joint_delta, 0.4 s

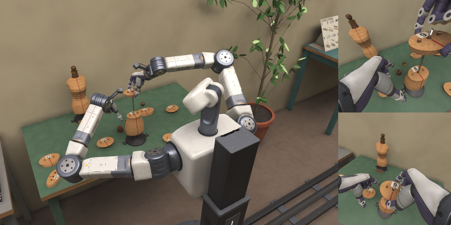R joints 127 14 -98 93 90 -63 94, 538 111 1111, 2 42 -91, 100 -1 2, 40, tips 15 9 124, 15 84 125, 6 45 62, -10 43 56, -22 42 51. L joints 74 62 -51 114 82 -72 55, 540 202 1002, -3 -45 -89, -100 6 0, 65, tips 15 8 124, 15 -99 126, 6 -44 74, -10 -40 66, -22 -39 59. Torso joints 567. Base. Camera -626 592 1889, 69 -42 -59, -51 -86 1

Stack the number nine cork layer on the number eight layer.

R444502430582378566614485t501516499i501485499m500500501r499500501l500500500 L499500500500500501500500t500501500i500498499m500500500r500500500l500500499 B500500500
